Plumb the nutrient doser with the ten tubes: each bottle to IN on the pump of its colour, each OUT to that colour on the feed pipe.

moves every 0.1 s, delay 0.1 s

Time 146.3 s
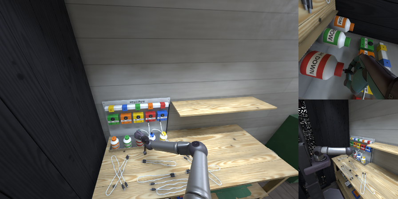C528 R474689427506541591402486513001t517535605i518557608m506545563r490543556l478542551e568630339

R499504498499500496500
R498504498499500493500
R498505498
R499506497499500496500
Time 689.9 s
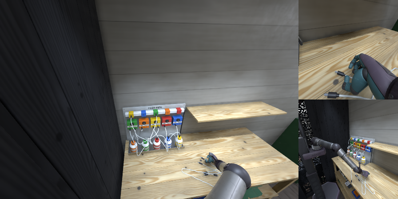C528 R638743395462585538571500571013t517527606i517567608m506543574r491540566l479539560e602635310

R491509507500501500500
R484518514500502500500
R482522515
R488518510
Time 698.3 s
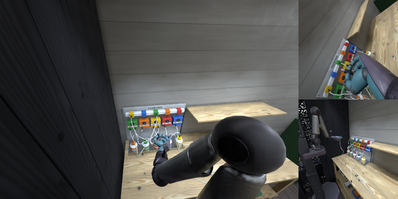C528 R511623361453507588586523545001t518535606i518557608m506544563r490542556l478541551e543538280

hold
hold
hold
hold
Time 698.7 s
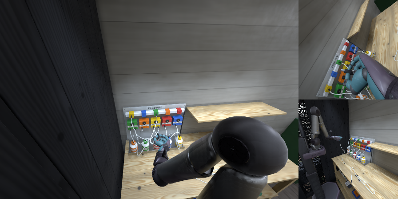C528 R511623361452507587586523546001t518535606i518557608m506544563r490542556l478541551e543538280

hold
R502500499
R503500499
hold
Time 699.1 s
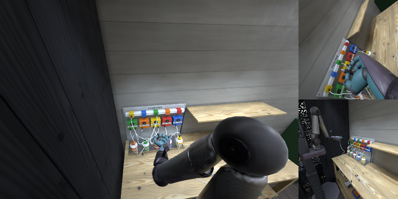C528 R511623361452507587586523546001t518535606i518557608m506544563r490542556l478541551e543538279

hold
hold
hold
R478501501500501502500e504507523
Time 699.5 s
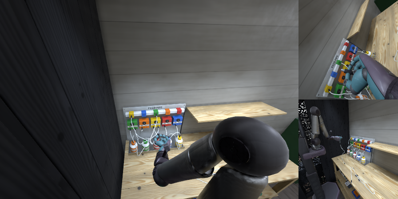C528 R511623361452507587586523546001t518535606i518557608m506544563r490542556l478541551e543538279

R457502503500501504500e501514544
R444504515499500504500e498521560
R447505530499499503500e495524561
R463506546e499525553
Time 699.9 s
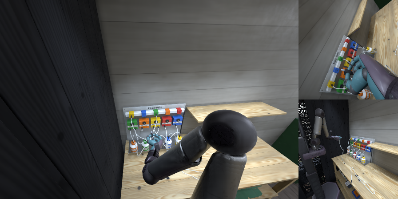C528 R498624364452506588585527545001t518535606i518557608m506544563r490542556l478541551e543542290

R480506558500498501500e504524543
R495509564500498501500e510525537
R504513566500498501500
R509522563496498501500
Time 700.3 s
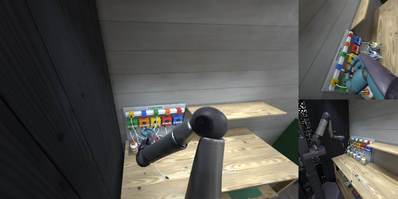C528 R491627383450505587584528546001t518535606i518557608m506544563r490542556l478541551e544550307

R511529557491498500500
R512535547484498499500
R511539537480498498500
R510541529477499498500
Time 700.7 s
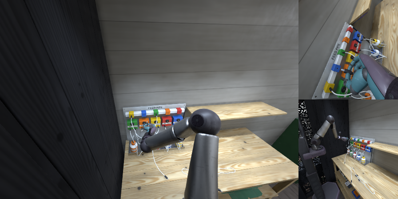C528 R493637402449515585583533544001t518535606i518557608m506544563r490542556l478541551e547558316

R508542522476499498500
R505542518475499498500
R503542514475499498500t503520488i505480486m500501500r500501500l500501500
R501542512475499498500e497517517
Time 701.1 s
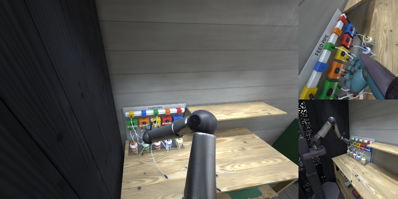C528 R495653410449539576584542535001t518535606i518557608m506544563r490542556l478541551e548562320

R500542510476499499500
R500543510476500498500
R499544510476500498500
R497547513477500498500
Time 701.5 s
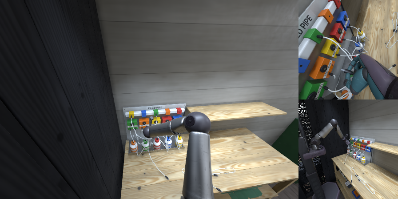C528 R495668413450560562585548522001t518535606i518557608m506545563r490543556l478542551e547568326

R495551519480499498500
R494550530486499498500t503521487i505479486
R493545542
R492533553
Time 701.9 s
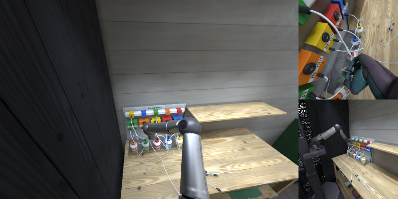C528 R493685421451573548586550512001t518535606i518557608m506545563r490543556l478542551e546583336

R492521557
R495510542
R498503522
hold
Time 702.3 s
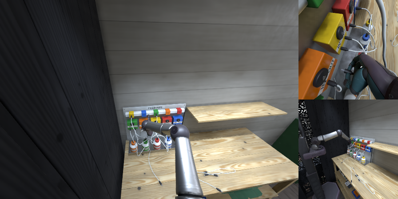C528 R491693437451574546586550512001t518535606i518557608m506545563r490543556l478542551e539601343

hold
hold
R501499500
hold
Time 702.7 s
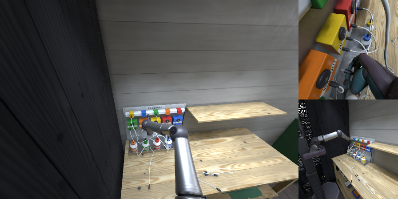C528 R491693438451573547586550512001t518535606i518557608m506545563r490543556l478542551e538603344

hold
hold
hold
hold
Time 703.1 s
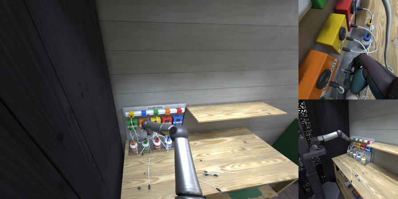C528 R491693438451573547586550512001t518535606i518557608m506545563r490543556l478542551e538603344

R501500503498500500500
R500500507497500500500
R500501511496500500500
R500501511495500500500
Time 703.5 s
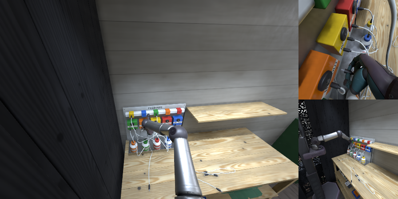C528 R491693440451574546586550511001t518535606i518557608m506545563r490543556l478542551e538605344

R500501509
R501500507
R500500505
R500499504
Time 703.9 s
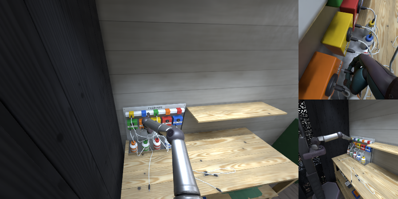C528 R491694443451576542586550509001t518535606i518557608m506545563r490543556l478542551e535610345

R500499502500501500500
R501498502
R501498502499502500500
R501497502499502500500
